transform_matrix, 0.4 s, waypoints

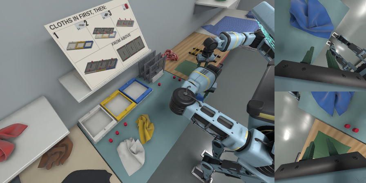R 500 -292 140, -1 0 -100, 77 64 -1, 39. L 378 -45 122, 0 1 -100, -95 -30 0, 42. Base. Camera 282 596 821, 50 -42 -76, -71 -69 -9
right matrix: -0.643 0.766 -0.008 0.500 0.766 0.643 -0.002 -0.292 0.004 -0.007 -1.000 0.140; gripper: 0.039
left matrix: 0.302 -0.953 -0.001 0.378 -0.953 -0.301 0.015 -0.045 -0.015 -0.003 -1.000 0.122; gripper: 0.042
base: 0.000 0.000 0.000

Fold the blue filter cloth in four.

right matrix: -0.643 0.766 -0.008 0.500 0.766 0.643 -0.001 -0.292 0.004 -0.007 -1.000 0.140
left matrix: 0.316 -0.949 -0.002 0.377 -0.949 -0.316 0.016 -0.082 -0.016 -0.003 -1.000 0.054
